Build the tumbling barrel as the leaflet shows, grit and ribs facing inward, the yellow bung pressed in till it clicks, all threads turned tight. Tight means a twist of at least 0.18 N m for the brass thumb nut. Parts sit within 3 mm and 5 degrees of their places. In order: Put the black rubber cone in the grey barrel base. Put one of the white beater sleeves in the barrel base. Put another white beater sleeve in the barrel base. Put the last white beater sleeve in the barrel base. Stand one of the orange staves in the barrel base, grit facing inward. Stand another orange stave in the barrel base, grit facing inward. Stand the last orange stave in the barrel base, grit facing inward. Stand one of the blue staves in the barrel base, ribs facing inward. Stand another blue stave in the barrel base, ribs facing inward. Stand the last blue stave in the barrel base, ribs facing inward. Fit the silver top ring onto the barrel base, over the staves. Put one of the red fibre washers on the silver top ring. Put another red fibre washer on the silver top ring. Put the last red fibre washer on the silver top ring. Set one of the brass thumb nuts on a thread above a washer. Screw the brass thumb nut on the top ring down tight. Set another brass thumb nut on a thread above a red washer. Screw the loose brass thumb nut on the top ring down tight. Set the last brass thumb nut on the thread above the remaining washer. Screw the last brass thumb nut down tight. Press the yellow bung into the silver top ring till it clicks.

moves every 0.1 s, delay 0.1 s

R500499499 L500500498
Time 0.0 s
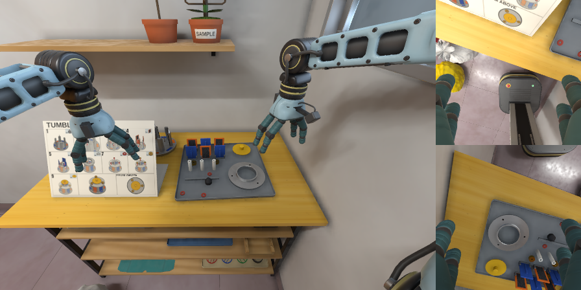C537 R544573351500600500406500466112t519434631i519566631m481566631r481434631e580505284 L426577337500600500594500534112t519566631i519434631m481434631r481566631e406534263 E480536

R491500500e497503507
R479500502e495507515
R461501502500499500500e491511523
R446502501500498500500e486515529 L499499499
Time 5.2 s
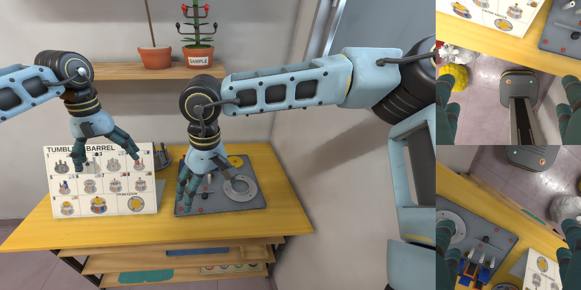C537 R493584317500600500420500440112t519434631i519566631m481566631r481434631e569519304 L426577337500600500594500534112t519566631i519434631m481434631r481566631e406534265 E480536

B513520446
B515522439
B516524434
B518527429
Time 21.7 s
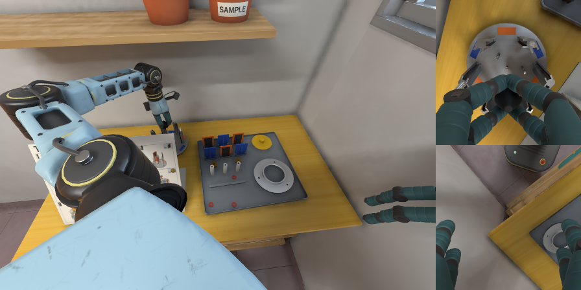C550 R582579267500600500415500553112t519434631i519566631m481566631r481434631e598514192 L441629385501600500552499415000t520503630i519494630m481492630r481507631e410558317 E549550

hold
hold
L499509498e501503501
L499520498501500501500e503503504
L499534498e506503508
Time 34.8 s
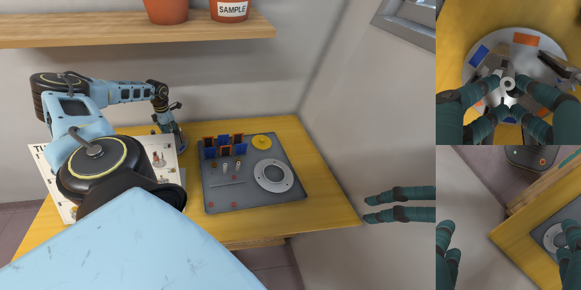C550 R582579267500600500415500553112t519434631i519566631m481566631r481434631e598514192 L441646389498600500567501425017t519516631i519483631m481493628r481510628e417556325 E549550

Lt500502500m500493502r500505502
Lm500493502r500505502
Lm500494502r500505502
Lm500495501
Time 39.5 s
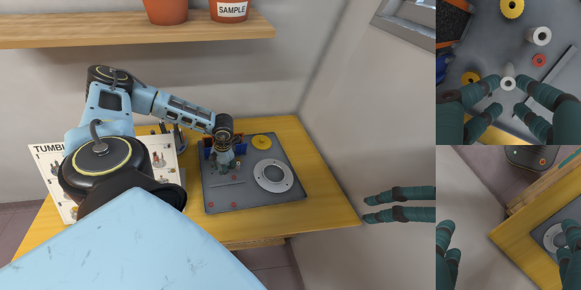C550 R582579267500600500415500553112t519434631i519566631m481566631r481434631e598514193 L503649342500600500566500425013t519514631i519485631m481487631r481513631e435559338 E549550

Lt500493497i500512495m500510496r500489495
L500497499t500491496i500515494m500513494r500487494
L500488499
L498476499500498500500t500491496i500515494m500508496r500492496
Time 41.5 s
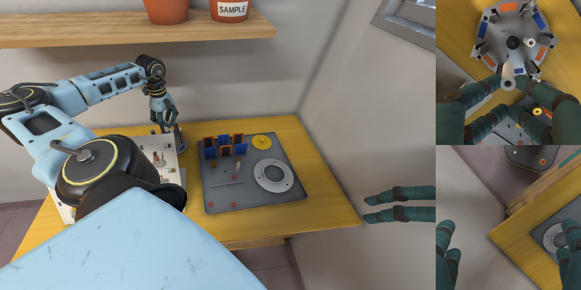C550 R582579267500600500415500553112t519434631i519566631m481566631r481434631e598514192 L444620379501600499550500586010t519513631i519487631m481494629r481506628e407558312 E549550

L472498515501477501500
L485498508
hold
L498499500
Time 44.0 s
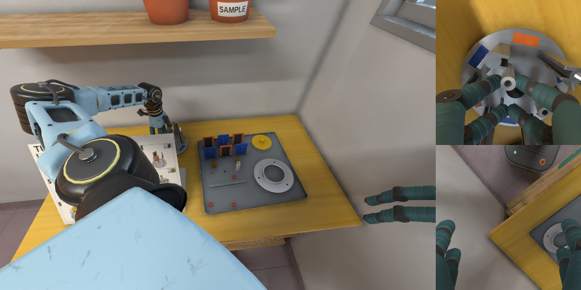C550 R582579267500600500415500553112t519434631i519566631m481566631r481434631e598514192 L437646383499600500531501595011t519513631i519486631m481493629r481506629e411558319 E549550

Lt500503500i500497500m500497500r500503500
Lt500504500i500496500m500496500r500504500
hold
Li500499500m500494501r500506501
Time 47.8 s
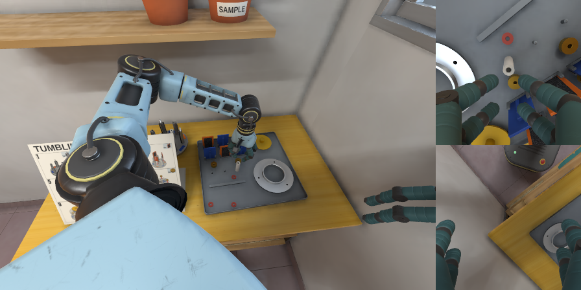C550 R582579267500600500415500553112t519434631i519566631m481566631r481434631e597514192 L522639352500600500411500546020t519518631i519482631m481482631r481518631e452556344 E549550

L499521498
L499522499
L499519499
L499516499
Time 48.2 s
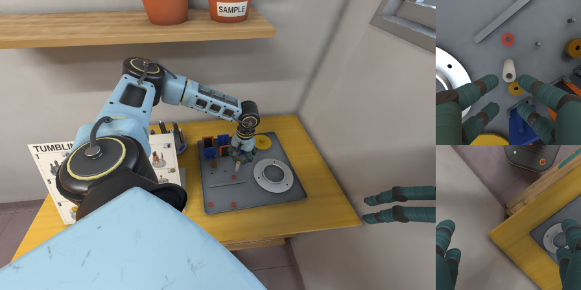C550 R582579267500600500415500553112t519434631i519566631m481566631r481434631e597514192 L522646352500600500411500546020t519518631i519482631m481482631r481518631e453558344 E549550

L500511499
hold
hold
hold
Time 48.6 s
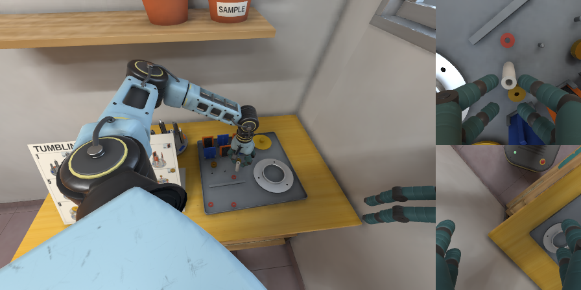C550 R582579267500600500415500553112t519434631i519566631m481566631r481434631e597514192 L522649352500600500411500546020t519518631i519482631m481482631r481518631e454559344 E549550

hold
Lt500495500i500505500m500505500r500495500
hold
Li500505500m500505500r500495500
Lt500499499i500502499m500502499r500498499
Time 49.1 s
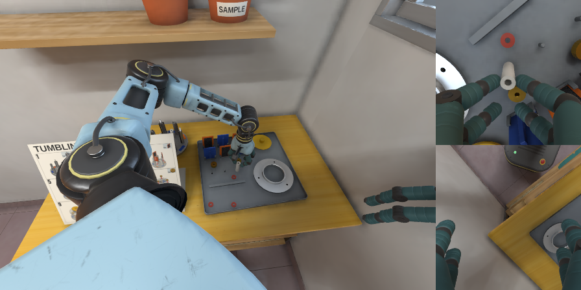C550 R582579267500600500415500553112t519434631i519566631m481566631r481434631e597514192 L522649352500600500411500546014t519514631i519485632m481486631r481514631e454559344 E549550

Lt500496498i500508497m500506497r500494497
Lt500492497i500513495m500511495r500489495
L499497498t500491497i500514494m500512495r500488495
L499489498i500514494
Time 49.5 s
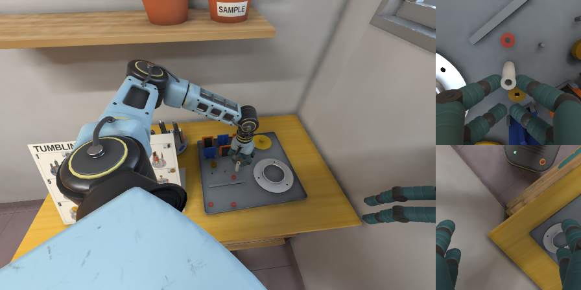C550 R582579267500600500415500553112t519434631i519566631m481566631r481434631e597514192 L522649352500600500411500546011t519513630i519486631m481494628r481506628e454559344 E549550

L498477499t500491497i500514494r500493497
L488464504501496500500t500494498i500510496m500502499r500498499
L475456509500491500500t500497499i500506498m500499501r500502501
L458455516500487500500t500496498i500507497m500500501r500500501
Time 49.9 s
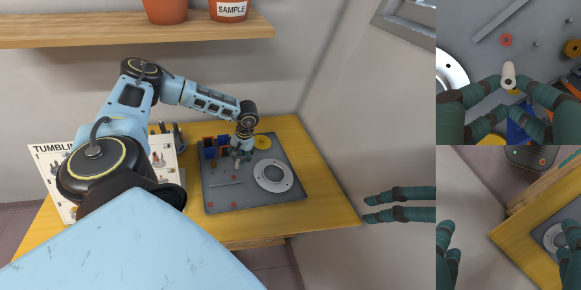C550 R582579267500600500415500553112t519434631i519566631m481566631r481434631e597514192 L520640353500600500410500544011t519513631i519486631m481493628r481507628e449557343 E549550

L443459521500484500500t500494498i500509497m500502500r500498500
L433465525500483500500t500493498i500511496m500504498r500496498
L428471527500482500500t500492497i500512495m500505497r500494497
L425475528500482501500t500492497i500514495m500506497r500493497
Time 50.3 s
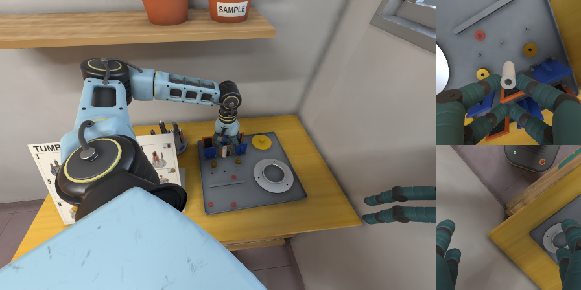C550 R582579267500600500415500553112t519434631i519566631m481566631r481434631e598514192 L502629360501600500404501528011t519513630i519486631m481494628r481506628e431555336 E549550

L424478528500481501500t500491497i500514494m500507497r500493497
L423480528500481501500e458507464
L423482528500481501500i500514494
L422484528500481501500
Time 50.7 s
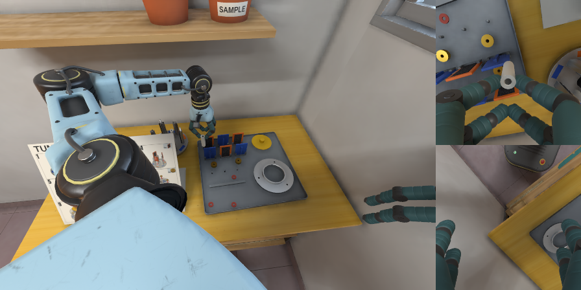C550 R582579267500600500415500553112t519434631i519566631m481566631r481434631e598514192 L479622369501600501400501509010t519513631i519486631m481494628r481506628e417556325 E549550

L422487528500482501500
L423489528500482501500
L427491527500483501500e485505480
L438496522500485501500e490505486
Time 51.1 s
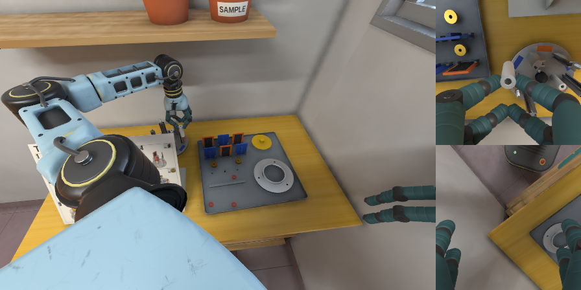C550 R582578267500600500415500553112t519434631i519566631m481566631r481434631e598514193 L457619378501600500400501490010t519513631i519486631m481494628r481506628e410558317 E549550

L451500517500488501500
L469502510
L483502505
Lt500493497i500512495m500504498r500496498
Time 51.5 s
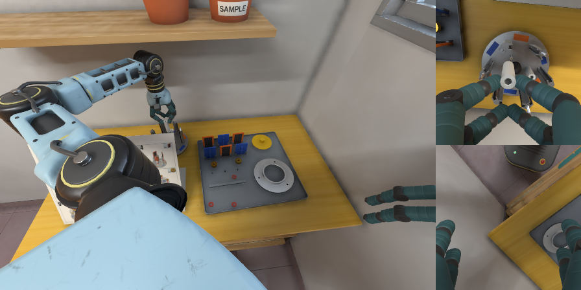C550 R582578267500600500415500553112t519434631i519566631m481566631r481434631e598514192 L445619382500600500402500480010t519513631i519486631m481494628r481506628e408559315 E549550

Lt500496498i500508497m500500499r500501500
L499499499t500497499i500506498m500499501
hold
L500501499
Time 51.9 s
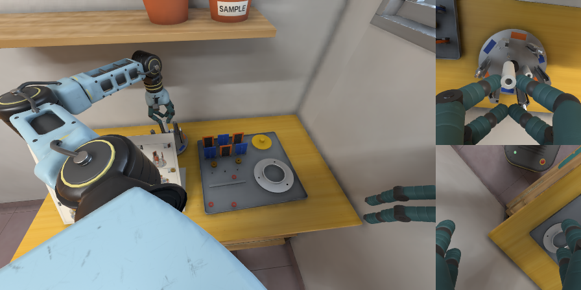C550 R582578267500600500415500553112t519434631i519566631m481566631r481434631e598514192 L444619383500600500402500480011t519514631i519486631m481492629r481507629e408559315 E549550

L500511499
L499524500500500499500
L499537500
L499544499t500495498m500501499
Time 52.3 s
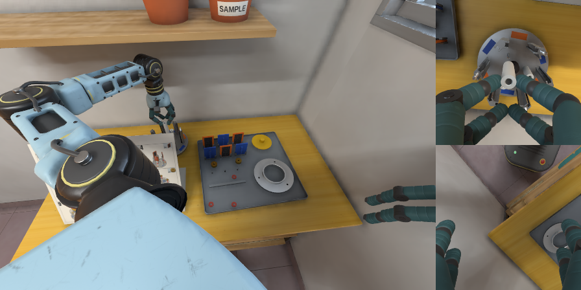C550 R582578267500600500415500553112t519434631i519566631m481566631r481434631e598514193 L444625383500600500402500480012t519514631i519486631m481492629r481507628e409558316 E549550

L499540499500499499500t500494498i500508497m500503498r500498499
L500533498t500493498i500510497m500504498r500496499
L499528498t500493497i500511495m500505497r500495498e505503506
L500527498t500492497i500513495m500506498r500494498e506504507
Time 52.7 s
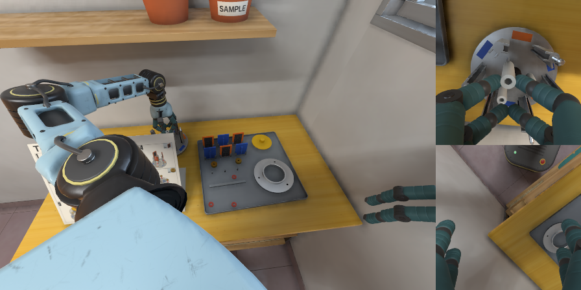C550 R582578267500600500415500553112t519434631i519566631m481566631r481434631e598514192 L444636383501600499402501479011t519513631i519486631m481493628r481506628e410558318 E549550

L500527498t500491497i500515494m500507497r500493497
L499526499i500514494
L500519499
hold
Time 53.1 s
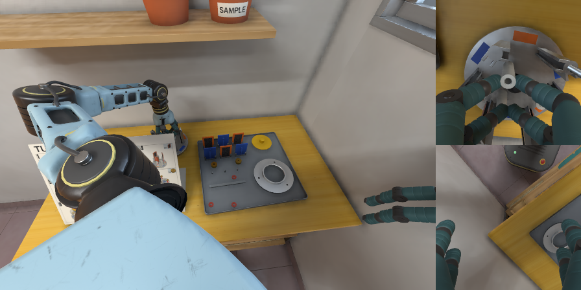C550 R582579267500600500415500553112t519434631i519566631m481566631r481434631e598514192 L444645383501600499402501479010t519513631i519486631m481494628r481506628e412559320 E549550

hold
L500500498t500495498i500510496m500502499r500498499
Lt500497499i500506498m500499501r500502501
hold
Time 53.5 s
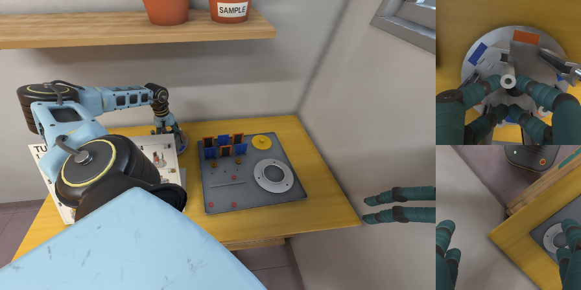C550 R582579267500600500415500553112t519434631i519566631m481566631r481434631e598514192 L444646383501600500402501479011t519513631i519486631m481493629r481507629e412559320 E549550

Lt500497499i500504498r500501500
Lt500499499i500502499m500501499r500499499
Lt500501500i500499500m500500499r500500499
Lt500503500i500497500m500497500r500502500
Lt500504500i500496500m500496500r500504500
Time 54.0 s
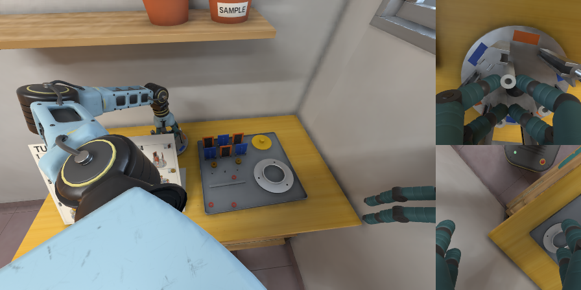C550 R582579267500600500415500553112t519434631i519566631m481566631r481434631e598514192 L444646383501600500402501479015t519515631i519484631m481492629r481508628e412559320 E549550

Lm500496500
Li500499500m500494501r500506501
Lm500494501r500506502
Lm500494502r500506502
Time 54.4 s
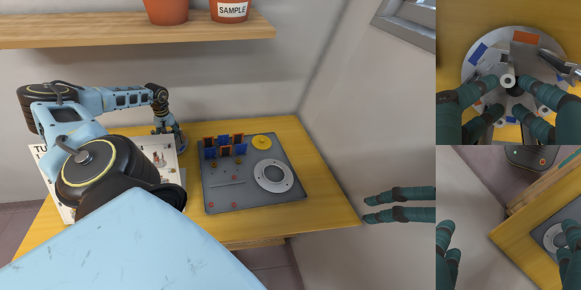C550 R582579267500600500415500553112t519434631i519566631m481566631r481434631e598514192 L444646383501600500402501479020t519518631i519482631m481486630r481514629e412559320 E549550

hold
Lr500503501
hold
Lm500499500
Li500499500
hold
L500497499
L500487499
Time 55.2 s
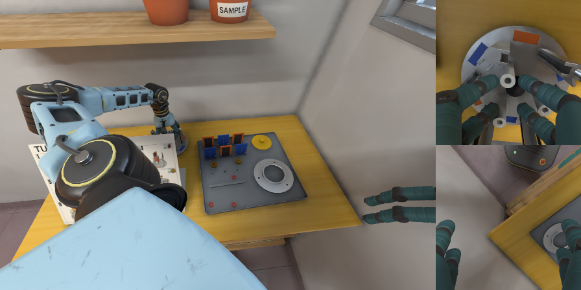C550 R582579267500600500415500553112t519434631i519566631m481566631r481434631e598514192 L444646383501600500402501479021t519518631i519481631m481482631r481518631e412559320 E549550

L500475498500502500500
L502460498500509500500
L505450498500518500500
L516450497500530500500e497501496
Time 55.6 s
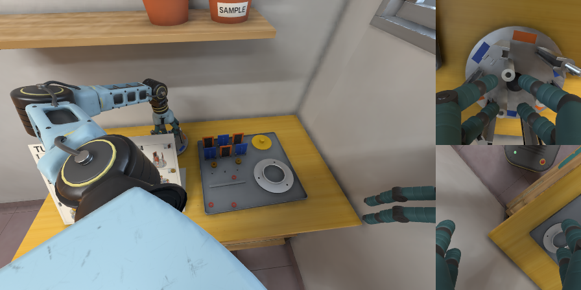C550 R582579267500600500415500553112t519434631i519566631m481566631r481434631e598514192 L444639383501600500401501483021t519518631i519481631m481482631r481518631e410559317 E549550

L528457496500540500500
L541471495500547500500
L550484494500551500500
L555496493500552500500
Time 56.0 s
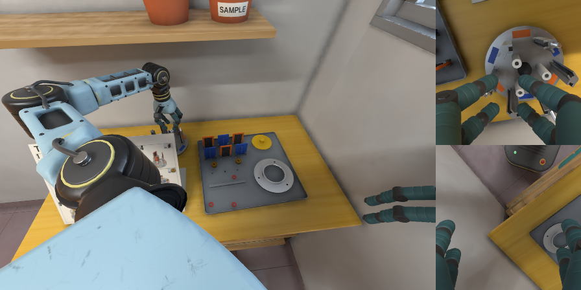C550 R582579267500600500415500553112t519434631i519566631m481566631r481434631e598514193 L452626382501600499403501523021t519518631i519481631m481482631r481518631e412558320 E549550

L557503493501553500500
L556509493501552500500
L555513493501552500500
L553516493500551500500
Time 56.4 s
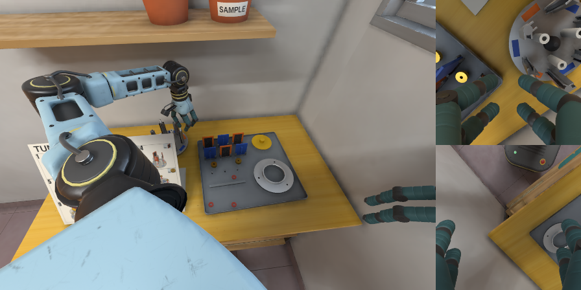C550 R582579267500600500415500553112t519434631i519566631m481566631r481434631e598514192 L469627381500600499430500571021t519518631i519481631m481482631r481518631e419556327 E549550

L551517493500548500500
L542515494500541500500
L533512494501531499500
L520508496501520499500
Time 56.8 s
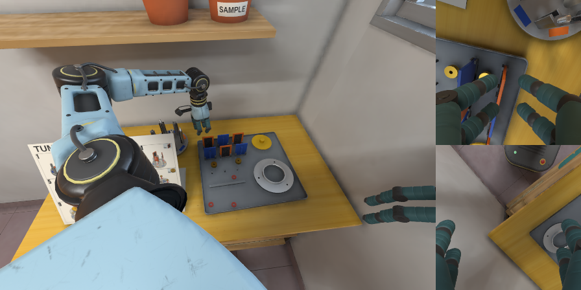C550 R582579267500600500415500553112t519434631i519566631m481566631r481434631e598514192 L484633379499600499472500596021t519518631i519481631m481482631r481518631e428556334 E549550

hold
hold
hold
hold
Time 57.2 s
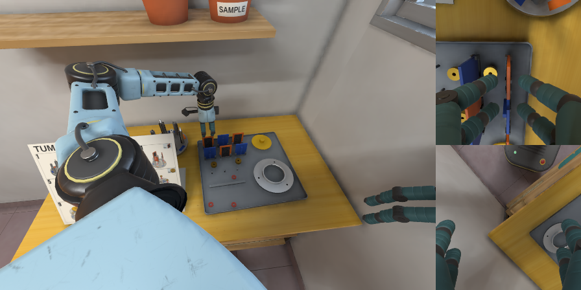C550 R582579267500600500415500553112t519434631i519566631m481566631r481434631e598514192 L488634379500600500484500599021t519518631i519481631m481482631r481518631e429556335 E549550

L500499498500500500500
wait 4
L500499498
hold
hold
L499506498t500499499i500503499m500503499r500497499
L499514499500499500500t500495499i500508498m500508498r500492498
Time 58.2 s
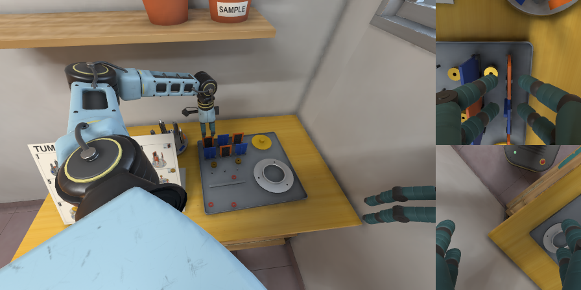C550 R582579267500600500415500553112t519434631i519566631m481566631r481434631e598514192 L488634379500600500484500599021t519518631i519481631m481482631r481518631e429556335 E549550

L499519499t500499500i500502500m500502500r500498500
L499520499t500496499i500506498m500506498r500494498
L499518499t500501500i500500501m500500501r500500501
L500516498t500497499i500506498m500506498r500494498
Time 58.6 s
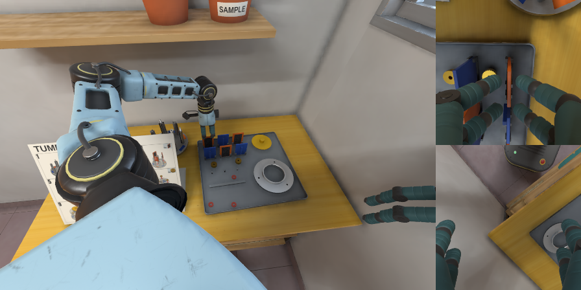C550 R582579267500600500415500553112t519434631i519566631m481566631r481434631e598514192 L488640379500600500483500599012t519515630i519486630m481487630r481513630e431556336 E549550

Lt500501501i500500501m500500501r500500501
Lt500497499i500505498m500505498r500495498
Lt500502502i500496502m500495502r500505502
L500500499t500501501
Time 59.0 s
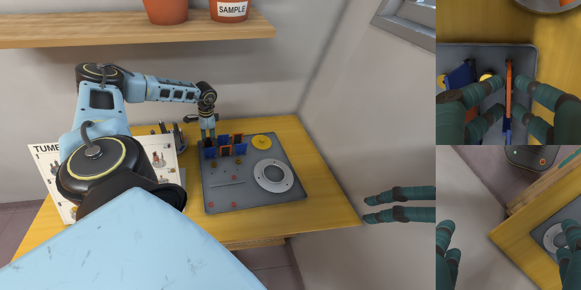C550 R582579267500600500415500553112t519434631i519566631m481566631r481434631e598514192 L488643379500600500483500599008t519513630i519489629m481490629r481510629e432557336 E549550

Lt500502501m500494502r500506502
Lm500497501r500503501
Lm500499500r500501500
hold
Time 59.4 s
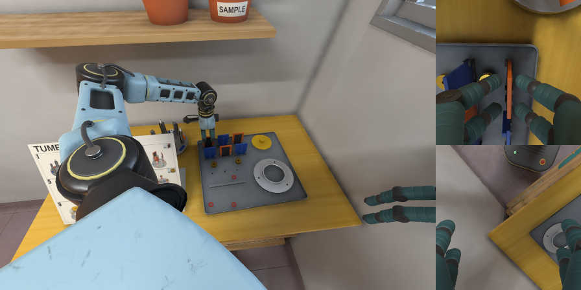C550 R582579267500600500415500553112t519434631i519566631m481566631r481434631e598514192 L488644379500600500483500599014t519515631i519485631m481484631r481515631e432557336 E549550

hold
L500499499
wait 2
Lt500495500i500506500m500505500r500495500
L500498499
Lt500495500i500506500m500505500r500495500
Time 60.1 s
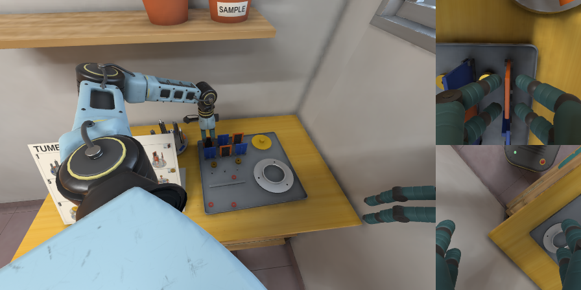C550 R582579267500600500415500553112t519434631i519566631m481566631r481434631e598514192 L488644379500600500483500599010t519513631i519487631m481486631r481513631e432557336 E549550

L500497499t500495500i500506500m500505500r500495500
Lt500495500i500506500m500505500r500495500
L500497498t500499500i500502499m500501500r500499500
L500497498t500495497i500510495m500508496r500492496
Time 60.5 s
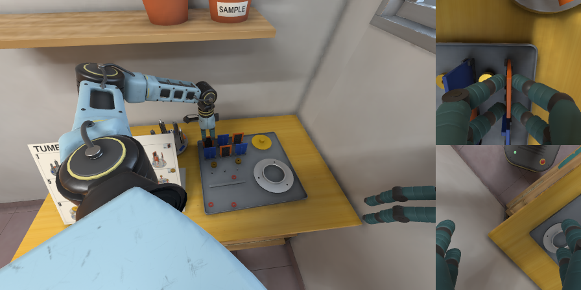C550 R582579267500600500415500553112t519434631i519566631m481566631r481434631e598514192 L488643379500600500483500599003t519510632i519491633m481490632r481510632e432557336 E549550

L500495498t500490495i500517491m500515492r500485492
L500487499t500487493i500521488m500519489r500481489
L498477501500502500500i500520489m500518490r500482490
L491468511500513500500t500488494m500517491
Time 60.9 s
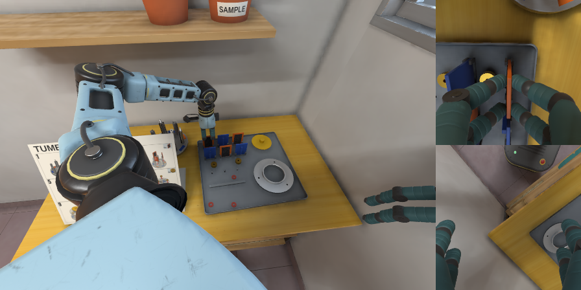C550 R582579267500600500415500553112t519434631i519566631m481566631r481434631e598514192 L488641379500600500484500599000t519509631i519492631m481492630r481508631e431556336 E549550

L481461523500526501500r500482491
L470457533500538501500
L460455537499546501500
L452454532499551501500
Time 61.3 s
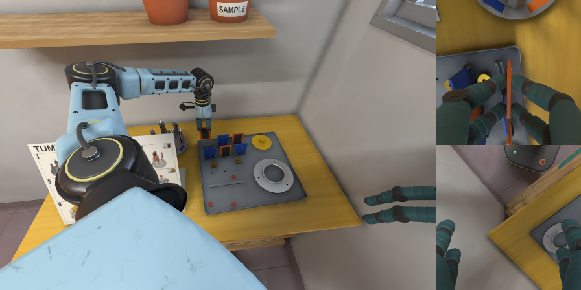C550 R582579267500600500415500553112t519434631i519566631m481566631r481434631e598514192 L482630386499600500510500600000t519509630i519492631m481492630r481508631e428555334 E549550

L445455525499553501500
L440459514499552501500
Re500500500 L438466504499550501500e475505481
L447480497499543501500
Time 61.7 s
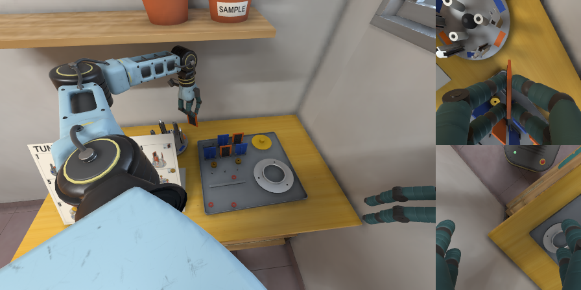C550 R582579267500600500415500553112t519434631i519566631m481566631r481434631e598514192 L466617394499600499560502580000t519509630i519492631m481492630r481508631e422555330 E549550

L460495494499534501500
L477503494499522500500
hold
hold
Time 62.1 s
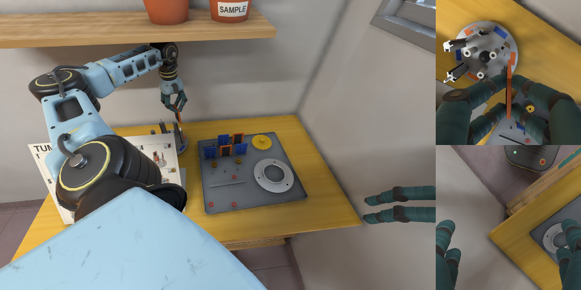C550 R582578267500600500415500553112t519434631i519566631m481566631r481434631e598514192 L454614393498600499583502555000t519509630i519492631m481492630r481508631e418557326 E549550

L498500498
L499499498500500501500
hold
hold
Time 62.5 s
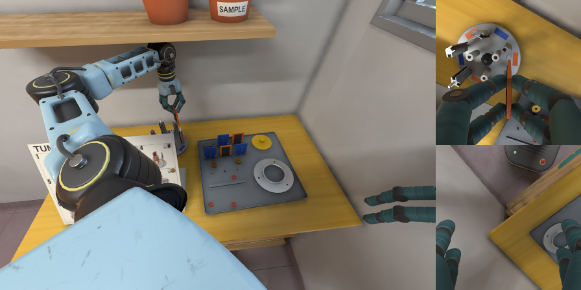C550 R582579267500600500415500553112t519434631i519566631m481566631r481434631e598514192 L453615393498600498585503553000t519509630i519492631m481492630r481508631e417557326 E549550

L499505498501500499500
L498511498501500498500
L498515498502500498500
L498514498
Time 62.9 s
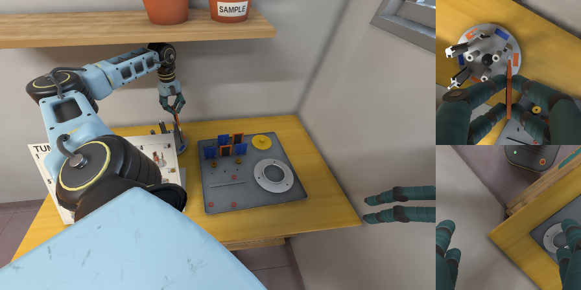C550 R582579267500600500415500553112t519434631i519566631m481566631r481434631e598514192 L453617392499600499585502553000t519509630i519492631m481492630r481508631e417557325 E549550

L499510498
hold
hold
hold
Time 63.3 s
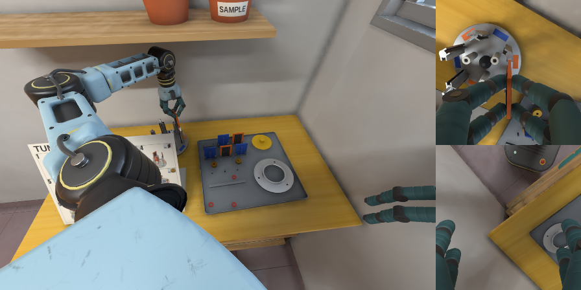C550 R582579267500600500415500553112t519434631i519566631m481566631r481434631e598514192 L452620392499600500585501553000t519509630i519492631m481492630r481508631e417557325 E549550

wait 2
L500500499500499499500
L500501499
L500502498
L500503498
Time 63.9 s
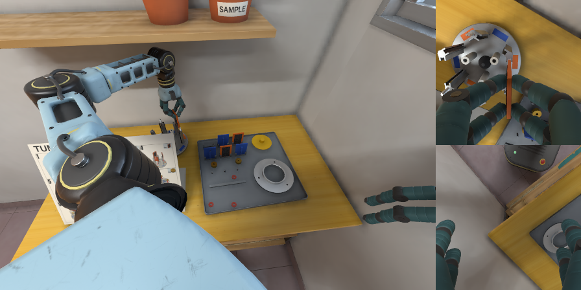C550 R582579267500600500415500553112t519434631i519566631m481566631r481434631e598514192 L452620392500600500584500554000t519509630i519492631m481492630r481508631e417557325 E549550

L500504498
L500504499
hold
hold
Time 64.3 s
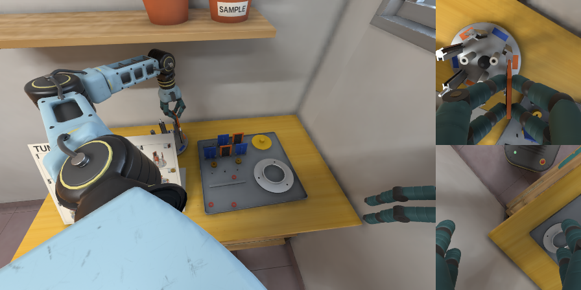C550 R582579267500600500415500553112t519434631i519566631m481566631r481434631e598514192 L452622392500600500584500554000t519509630i519492631m481492630r481508631e417557325 E549550

L500500498
hold
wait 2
L500510499
L499521499
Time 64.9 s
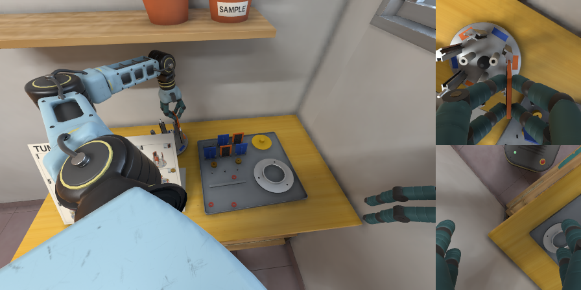C550 R582579267500600500415500553112t519434631i519566631m481566631r481434631e598514192 L452622392500600500584500554000t519509630i519492631m481492630r481508631e417557325 E549550

L499531499
L500534498
L500531498500500500500
L500526498
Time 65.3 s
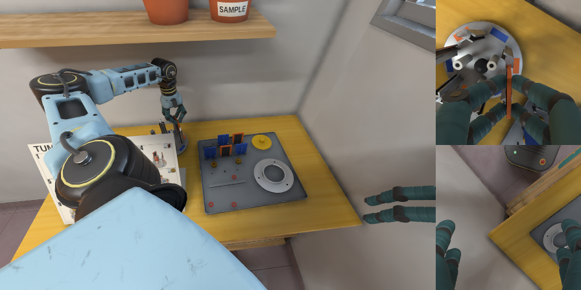C550 R582579267500600500415500553112t519434631i519566631m481566631r481434631e598514192 L452631392500600500584500554000t519509630i519492631m481492630r481508631e418557327 E549550

L500517498
hold
hold
hold
